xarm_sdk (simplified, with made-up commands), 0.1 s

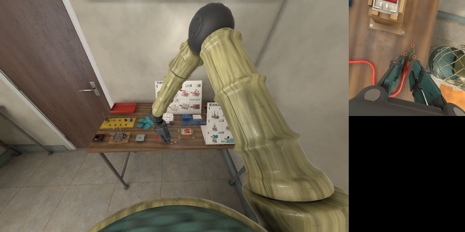R 658 0 39, -3 -24 -97, -99 15 0, 24. Camera 134 -7 709, 75 -7 -66, -9 -100 0
arm.set_servo_cartesian([657.6, 0.2, 38.5, -179.7, -14.3, -98.6])
arm.set_gripper_position(181)

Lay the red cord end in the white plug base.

arm.set_servo_cartesian([656.8, 0.2, 27.3, -179.8, -14.3, -98.5])
arm.set_gripper_position(185)
